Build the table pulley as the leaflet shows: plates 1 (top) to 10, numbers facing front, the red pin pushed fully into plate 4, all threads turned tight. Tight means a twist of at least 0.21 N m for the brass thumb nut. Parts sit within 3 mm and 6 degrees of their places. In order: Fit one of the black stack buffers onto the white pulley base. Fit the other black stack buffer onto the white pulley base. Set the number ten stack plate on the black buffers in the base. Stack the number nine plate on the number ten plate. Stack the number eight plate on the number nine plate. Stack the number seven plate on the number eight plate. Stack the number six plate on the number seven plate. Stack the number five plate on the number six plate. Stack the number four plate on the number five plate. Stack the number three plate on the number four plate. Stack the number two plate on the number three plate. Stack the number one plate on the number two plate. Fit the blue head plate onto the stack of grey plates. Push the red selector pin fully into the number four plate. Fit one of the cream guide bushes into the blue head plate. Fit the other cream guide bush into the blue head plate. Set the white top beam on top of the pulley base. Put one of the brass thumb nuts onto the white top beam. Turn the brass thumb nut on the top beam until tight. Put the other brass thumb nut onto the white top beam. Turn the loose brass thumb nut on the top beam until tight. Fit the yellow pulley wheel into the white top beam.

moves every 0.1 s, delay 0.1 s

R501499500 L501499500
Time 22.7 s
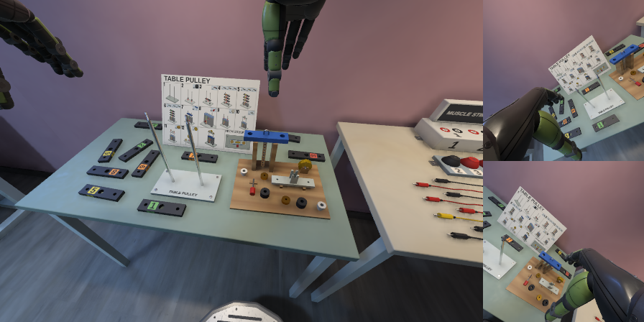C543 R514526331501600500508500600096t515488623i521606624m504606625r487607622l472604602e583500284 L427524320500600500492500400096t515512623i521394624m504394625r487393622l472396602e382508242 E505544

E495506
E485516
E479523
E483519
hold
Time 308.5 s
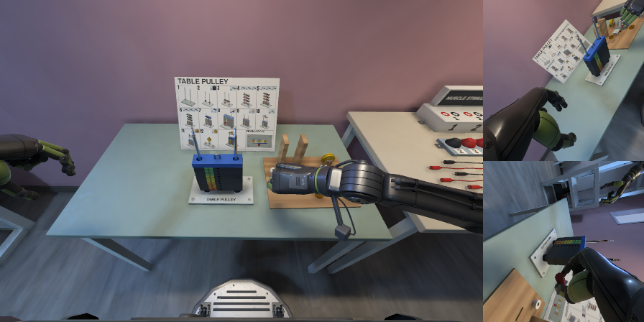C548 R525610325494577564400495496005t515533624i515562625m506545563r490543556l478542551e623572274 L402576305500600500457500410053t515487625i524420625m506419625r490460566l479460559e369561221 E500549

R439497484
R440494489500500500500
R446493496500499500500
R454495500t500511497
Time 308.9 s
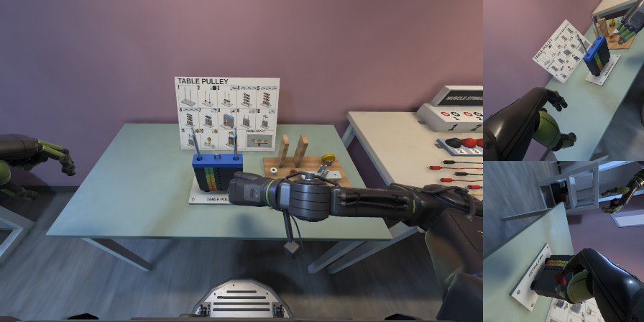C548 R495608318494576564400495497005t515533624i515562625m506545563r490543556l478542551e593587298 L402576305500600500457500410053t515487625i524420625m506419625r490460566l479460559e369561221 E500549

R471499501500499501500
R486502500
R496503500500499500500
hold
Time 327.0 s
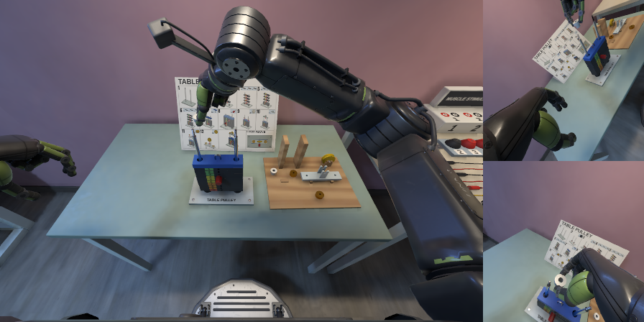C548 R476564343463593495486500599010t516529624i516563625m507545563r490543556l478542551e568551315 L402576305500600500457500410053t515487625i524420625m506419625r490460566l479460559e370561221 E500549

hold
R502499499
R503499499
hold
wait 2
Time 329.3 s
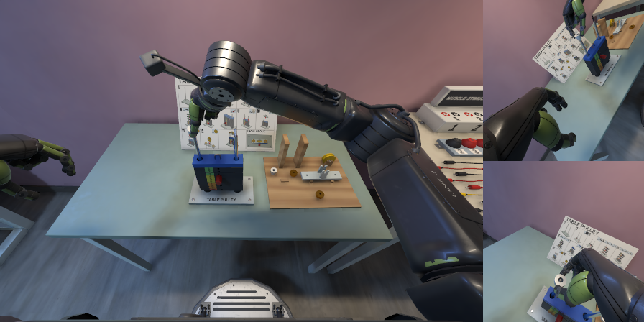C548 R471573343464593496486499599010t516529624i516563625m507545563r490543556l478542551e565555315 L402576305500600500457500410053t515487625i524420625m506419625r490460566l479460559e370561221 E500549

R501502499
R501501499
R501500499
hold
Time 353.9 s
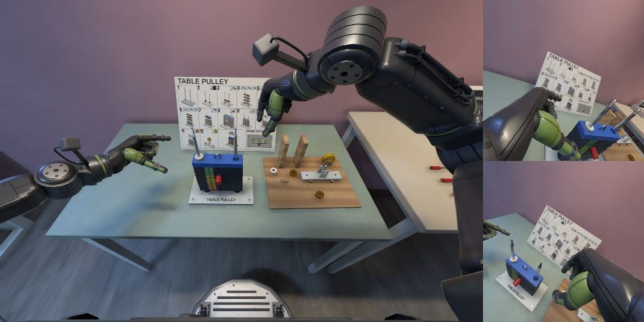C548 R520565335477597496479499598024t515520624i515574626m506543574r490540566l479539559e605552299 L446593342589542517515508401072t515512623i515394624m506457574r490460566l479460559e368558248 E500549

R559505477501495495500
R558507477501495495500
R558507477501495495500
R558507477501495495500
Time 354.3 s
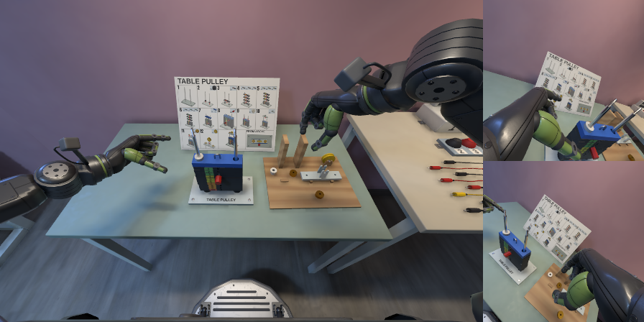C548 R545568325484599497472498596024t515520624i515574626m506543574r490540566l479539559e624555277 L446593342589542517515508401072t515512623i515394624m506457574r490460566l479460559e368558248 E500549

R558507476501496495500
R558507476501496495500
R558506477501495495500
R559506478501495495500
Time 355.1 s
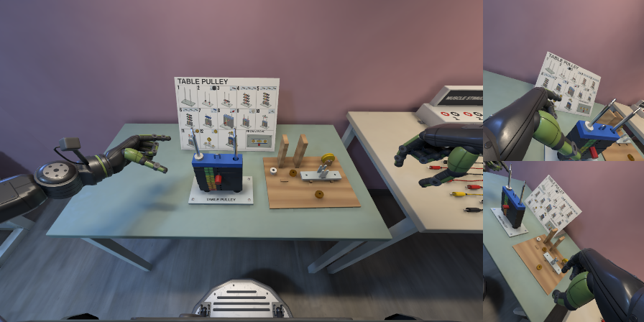C548 R595574307498600500460500592024t515520624i515574626m506543574r490540566l479539559e632544217 L446592342589542517515508401072t515512623i515394624m506457574r490460566l479460559e368558248 E500549

R524503492500498498500e495498482
R511501497
R503500499500499499500
hold
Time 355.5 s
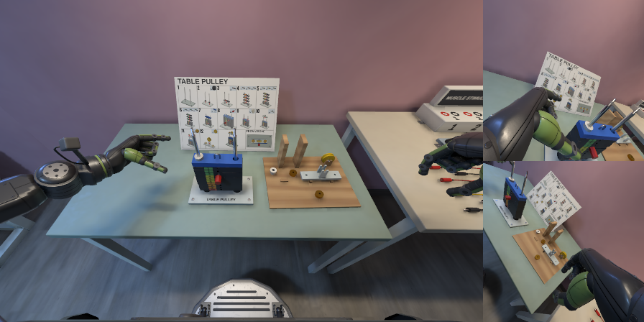C548 R601575304500600500458500591024t515520624i515574626m506543574r490540566l479539559e631543212 L446592342589542517515508401072t515512623i515394624m506457574r490460566l479460559e368558248 E500549

hold
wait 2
R499500502
R498500502
hold
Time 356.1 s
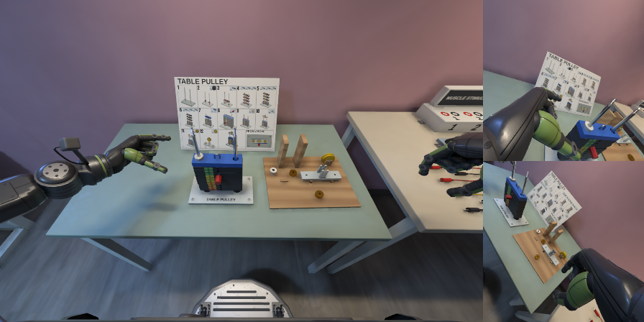C548 R601575304500600500458500591024t515520624i515574626m506543574r490540566l479539559e631543212 L446592342589542517515508401072t515512623i515394624m506457574r490460566l479460559e368558248 E500549

hold
hold
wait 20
L500494500
L500489500
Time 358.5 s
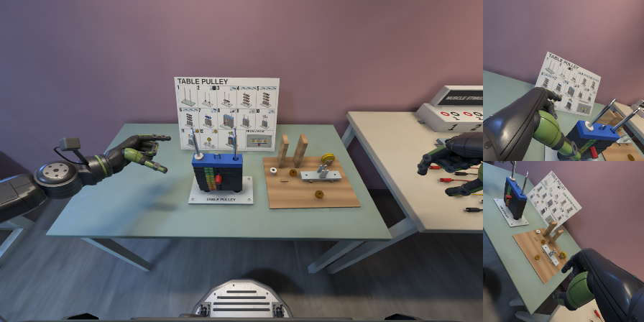C548 R601575304500600500458500591024t515520624i515574626m506543574r490540566l479539559e631543212 L446592342589542517515508401072t515512623i515394624m506457574r490460566l479460559e368558248 E500549

L500483500
L500480500
L500481500
L500486501
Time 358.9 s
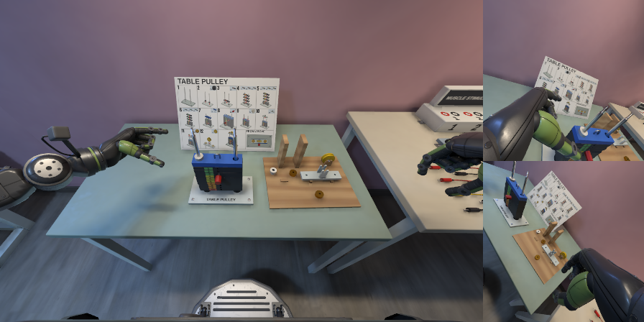C548 R601575304500600500458500591024t515520624i515574626m506543574r490540566l479539559e631543212 L446584342589542517516508402072t515512623i515394624m506457574r490460566l479460559e367554247 E500549

L500493501
hold
hold
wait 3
L499500501
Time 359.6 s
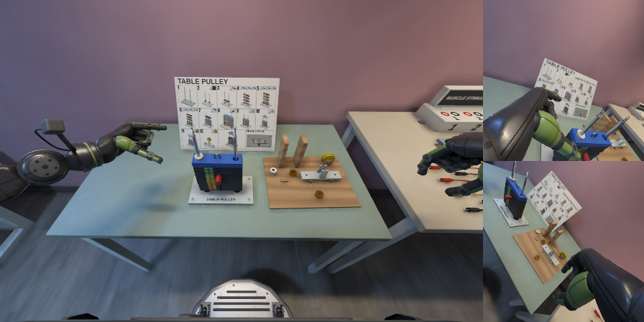C548 R601575304500600500458500591024t515520624i515574626m506543574r490540566l479539559e631543212 L446582342589542517516507402072t515512623i515394624m506457574r490460566l479460559e367554247 E500549

hold
hold
hold
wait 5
Re501500500 Le500505499
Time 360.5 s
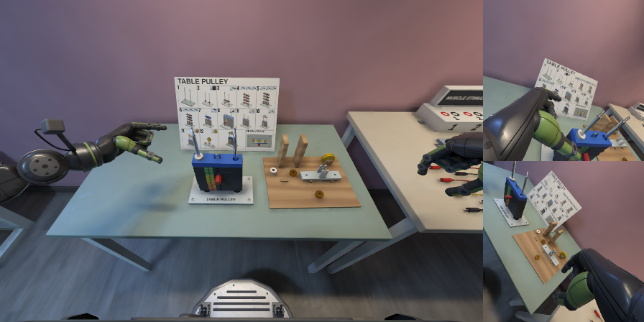C548 R601575304500600500458500591024t515520624i515574626m506543574r490540566l479539559e631543212 L446583342589542517516507402072t515512623i515394624m506457574r490460566l479460559e367554247 E500549

hold
hold
L500498500500500499500
hold
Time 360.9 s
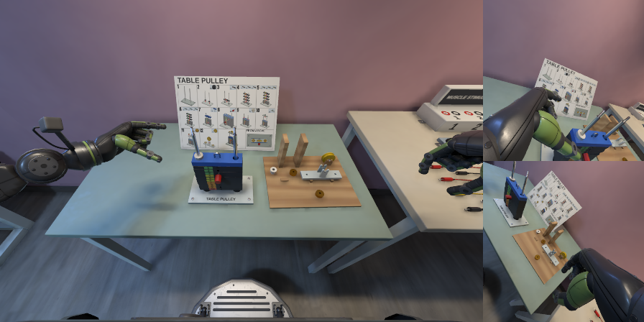C548 R601574304500600500458500591024t515520624i515574626m506543574r490540566l479539559e631542212 L446582342589542517516507402072t515512623i515394624m506457574r490460566l479460559e367554246 E500549

Le501500500
hold
Re500500501 Le501512498
hold
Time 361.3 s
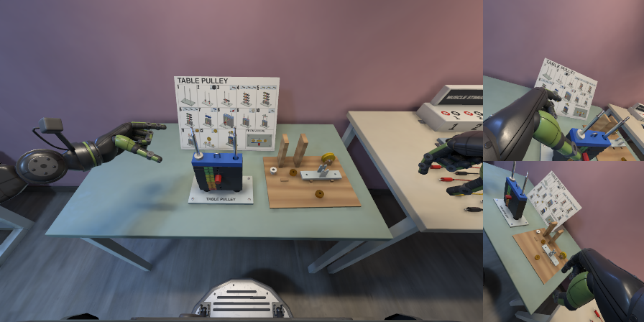C548 R601574304500600500458500591024t515520624i515574626m506543574r490540566l479539559e631542212 L446582342589541517516507402072t515512623i515394624m506457574r490460566l479460559e367554246 E500549

Re500499500 L498501501500500500500e501516496
L498499501e501515496
Le501517495
Le502518496
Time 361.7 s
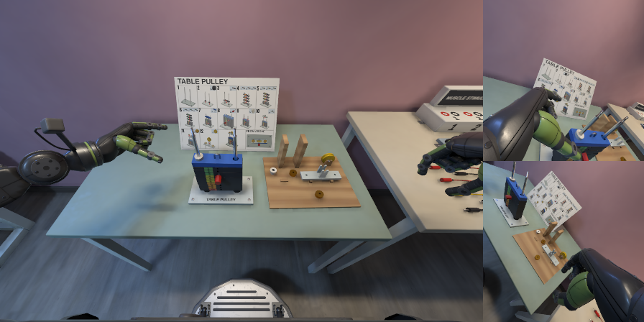C548 R601575304500600500458500591024t515520624i515574626m506543574r490540566l479539559e631543212 L446582342589542517515507401072t515512623i515394624m506457574r490460566l479460559e368561245 E500549

Le502516497
Le503520497
Le504522497
hold
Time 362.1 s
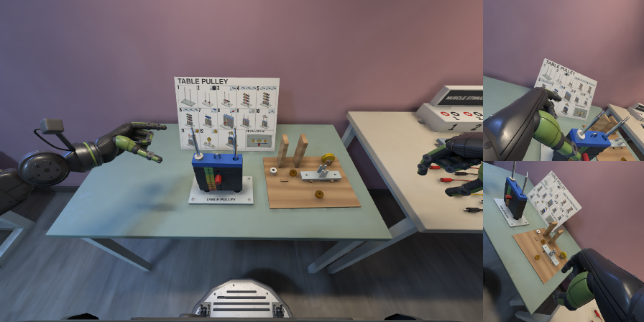C548 R601575304500600500458500591024t515520624i515574626m506543574r490540566l479539559e631543212 L446583342589542517515507401072t515512623i515394624m506457574r490460566l479460559e369569244 E500549

hold
hold
hold
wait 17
L508494500499498502500t500493502i499512502
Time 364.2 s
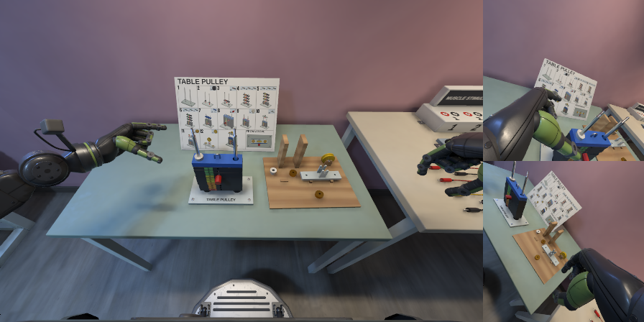C548 R601575304500600500458500591024t515520624i515574626m506543574r490540566l479539559e631543212 L446583342589542517515507401072t515512623i515394624m506457574r490460566l479460559e369570244 E500549

L517486500498496505500t501488502i500518502
L527475501498493507500t500489501i500516501
L533468503497490509500t500489500i500511500
L536464507497489509500t500491500i500511500e531542563
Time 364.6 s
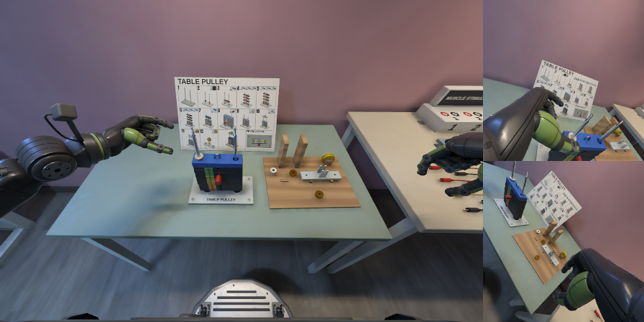C548 R601575304500600500458500591024t515520624i515574626m506543574r490540566l479539559e631543212 L454576343584549523523506403052t515501625i515412625m506457574r490460566l479460559e370572249 E500549

L540465511497491509500t500490500i500512500e541527579
L544470513496493509500t500489500i500510500
L551478516496495509500t500491500i500505500
L557489519497498509500t500491500
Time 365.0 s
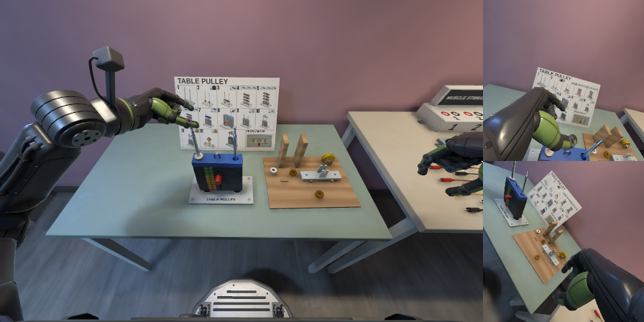C548 R601575304500600500458500591024t515520624i515574626m506543574r490540566l479539559e631543212 L475561348573562530535504406032t515487625i515425626m506457574r490460566l479460559e393581288 E500549

L560503521497501508500t500499499i500505499
L560514521497502508500t501490498i502514497m500500498r500499498l500500498
L558522519497503508500t500498500i500503500m500500501r499500500l500501500
L556527517497504508500t501489499i501507499m500500499r500500498l500500499e548497521
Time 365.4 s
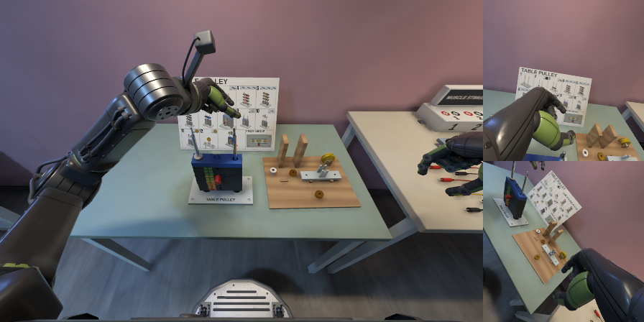C548 R601575304500600500458500591024t515520624i515574626m506543574r490540566l479539559e630543212 L498565356566571526533504406021t515481624i516434624m506457573r490460565l479460559e411579303 E500549

L554531515497504507500t500501501i499491502m500500501r500500501l500500501e545498515
L552536512497504507500i499493501
L544543507497502508500
L534550503496501509500t499502500
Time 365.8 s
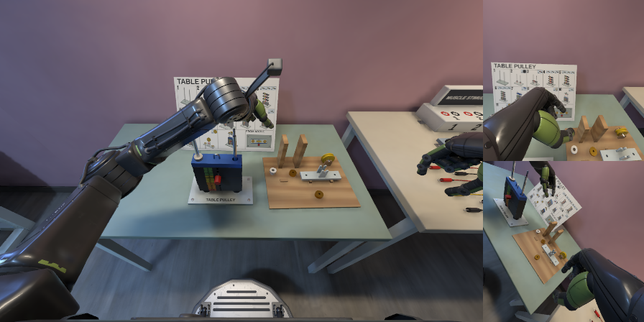C548 R600575304500600500458500591024t515520624i515574626m506543574r490540566l479539559e630543212 L521580362558579519527503404023t516479624i515427626m506457574r490460566l479461559e431579310 E500549

L522557498496500509500e522515496
L513563495496499509500e516517494
L508563498496500510500
L506560502496501510500
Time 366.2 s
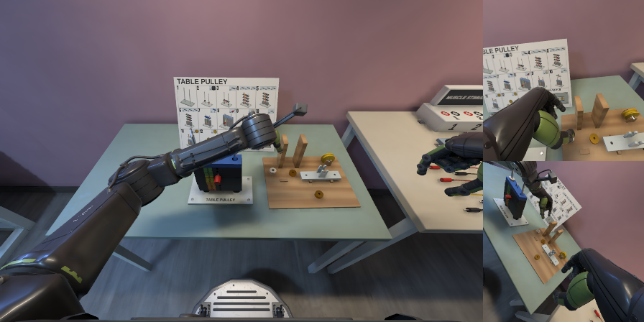C548 R600575304500600500458500591024t515520624i515574626m506543574r490540566l479539559e630543212 L529606361545588514527501404025t515480624i515426626m506457574r490460566l479461559e442584309 E500549

L505552503497501507500
L503542503499501505500
L500528502e505506496
L499514500500500500500
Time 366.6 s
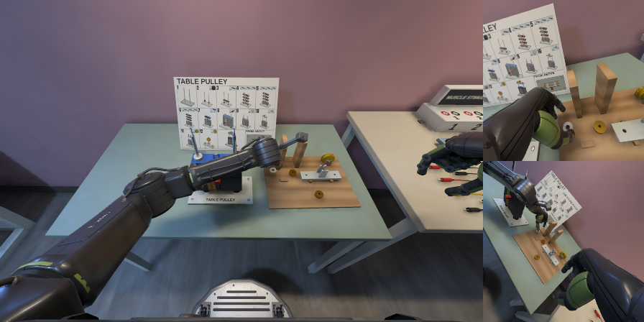C548 R600575304500600500458500591024t515520624i515574626m506543574r490540566l479539559e630543212 L531629363536593510525500403025t515480624i515426626m506457574r490460566l479461559e448592306 E500549

L499504499
L499501499
hold
hold
hold
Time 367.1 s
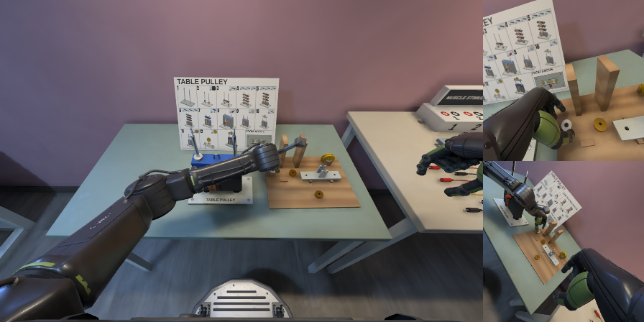C548 R600576304500600500458500591024t515520624i515574626m506543574r490540566l479539559e630543212 L531630363536593510525500403025t515480624i515426626m506457574r490460566l479461559e448592305 E500549

hold
L498498499
hold
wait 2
L498503499
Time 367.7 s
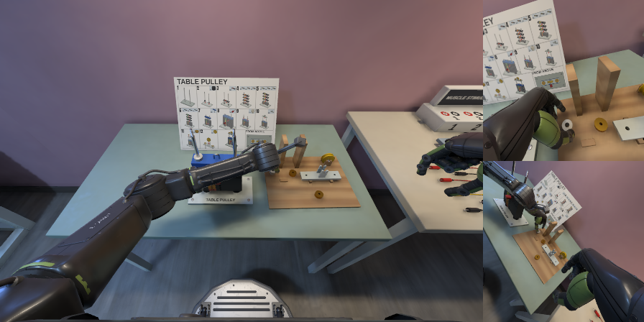C548 R600576304500600500458500591024t515520624i515574626m506543574r490540566l479539559e630543212 L531630363536593510526500403025t515480624i515426626m506457574r490460566l479461559e448592305 E500549

L497507498
L496512498
L496515499t500494500i500506500
L498513499
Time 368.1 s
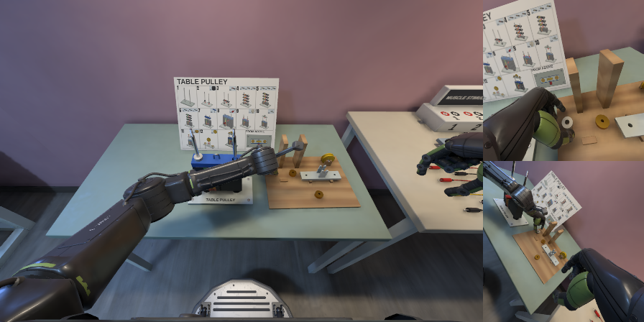C548 R600576304500600500458500591024t515520624i515574626m506543574r490540566l479539559e630543212 L530634362536593510525500403025t515480624i515426626m506457574r490460566l479461559e447594304 E500549

L499508499i500506500
L499503499t500496500i500506500
L499500500t500496500i500506500
Lt500496500i500507500
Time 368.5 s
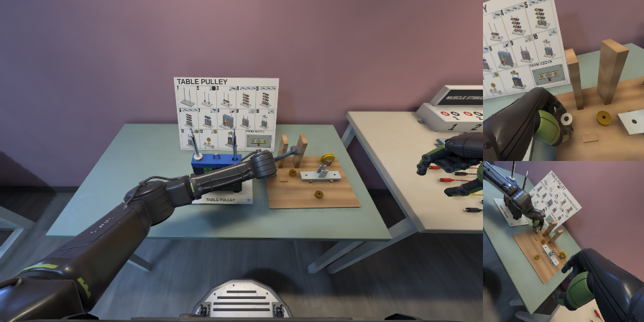C548 R600576304500600500458500591024t515520624i515574626m506543574r490540566l479539559e630543212 L530638362536593510525500403014t515474624i515433626m506457574r490460566l479461559e447596303 E500549

Lt500498500
Lt501496499i501506498
Lt501491498i502509497m500500498r500500497l500500498
Lt501487496i502511496m500500497l501500497
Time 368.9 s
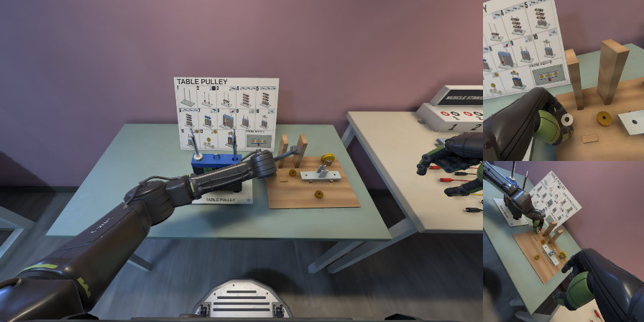C548 R600576304500600500458500591024t515520624i515574626m506543574r490540566l479539559e630543212 L530638362536593510525500403012t515473625i516437626m506457574r490460566l478461559e447596303 E500549

Lr500500497
Lt501487497i501512497m500500497r500500497l501499498
L499495499m500500497r500500497l501500498
L499489499m500500497l500500498
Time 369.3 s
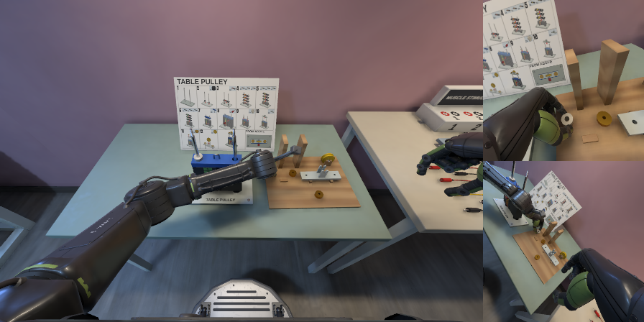C548 R600576304500600500458500591024t515520624i515574626m506543574r490540566l479539559e630543212 L530637362536593510525500403010t515472624i515437626m507457570r490460562l479460556e447596303 E500549

L498478499m500500497r500500497l500500498
L497467497e497486509
L496455494500501500500i502512496m500500497r500499497l500499498e495481512
L494447493500502500500e494478512
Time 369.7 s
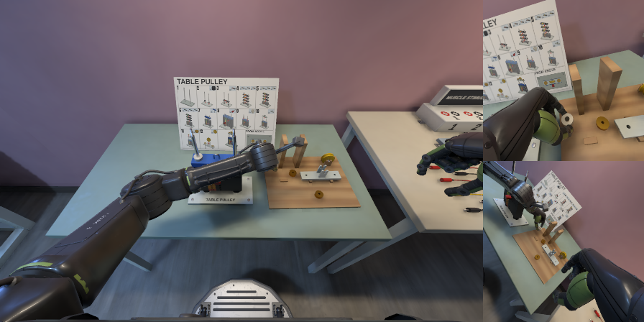C548 R600576304500600500458500591024t515520624i515574626m506543574r490540566l479539559e630543212 L529626361536593510525500403011t515472624i515437626m507456567r490460559l479460554e446592305 E500549

L491442493500504500500m500500497l500499498e492476512
L487440495500505500500m500499498r499499498e490474511
L482442496499506501500e487473510
L478442497500507500500e484472509
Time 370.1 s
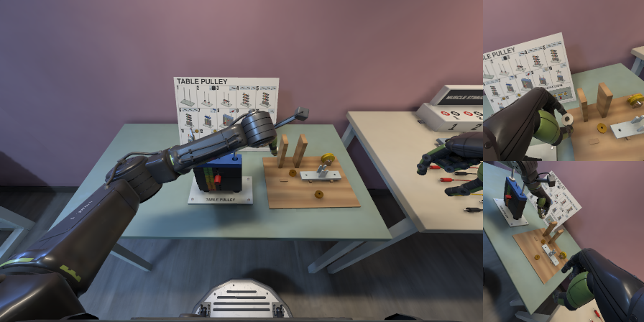C548 R600575304500600500458500591024t515520624i515574626m506543574r490540566l479539559e630543212 L524599359537593507518500402011t515472624i515437626m507456564r490458556l478459552e440579311 E500549

L474444496500508500500m500499499r500498499l500499499
L469446494500508500500
L466447492500507500500
L465449490500508500500
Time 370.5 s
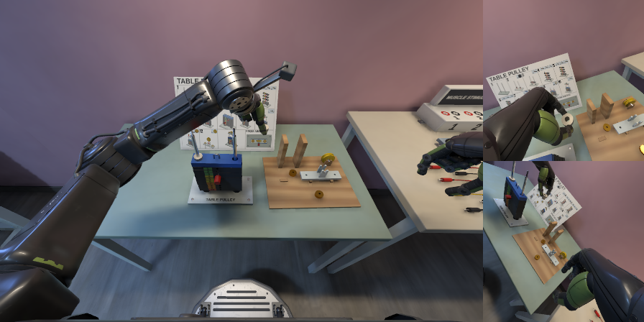C548 R600575304500600500458500591024t515520624i515574626m506543574r490540566l479539559e630543212 L513578356538593503508500400011t515472624i515437626m507455563r490457556l478458551e433571313 E500549

L463457486500509500500
L461466482500510500500
L462481479499511500500
L467494479499510500500e469502487
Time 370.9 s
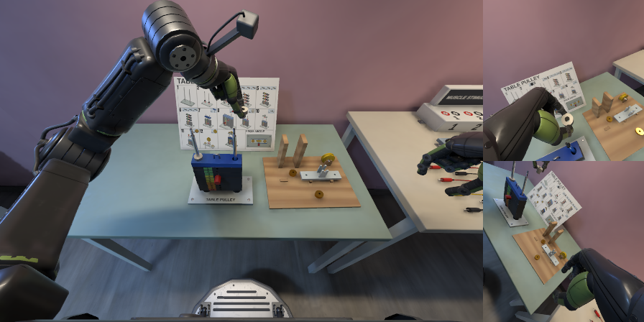C548 R600575304500600500458500591024t515520624i515574626m506543574r490540566l479539559e630543212 L496560349538593497492500400011t515472624i515437626m507455563r490457556l478458551e417564310 E500549

L479503485500507500500e477504489
L490505493500504500500
hold
hold
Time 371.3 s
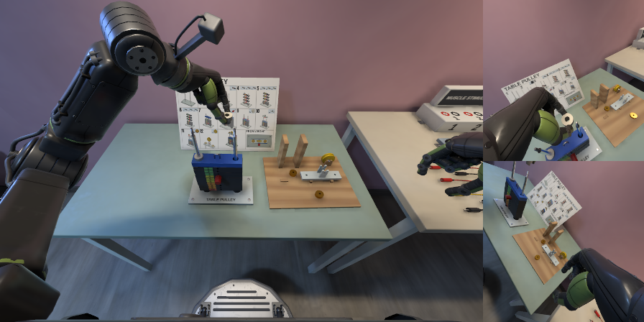C548 R601575304500600500458500591024t515520624i515574626m506543574r490540566l479539559e631543212 L490562344537593495485500401011t515472624i515437626m507455563r490457556l478458551e411566307 E500549

hold
hold
hold
hold
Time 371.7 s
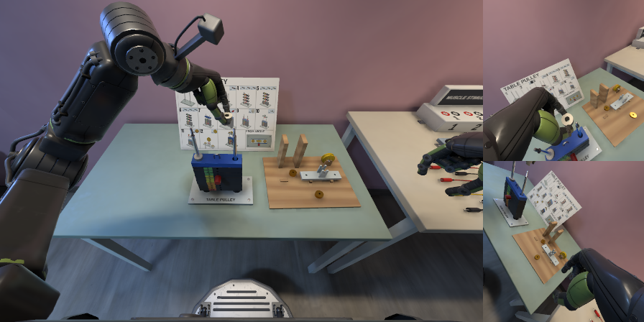C548 R601575304500600500458500591024t515520624i515574626m506543574r490540566l479539559e630543212 L490562344537593495485500401011t515472624i515437626m507455563r490457556l478458551e411566307 E500549

L503501498
L508503497499500500500
L509506497
L507510498499500499500
L503513499
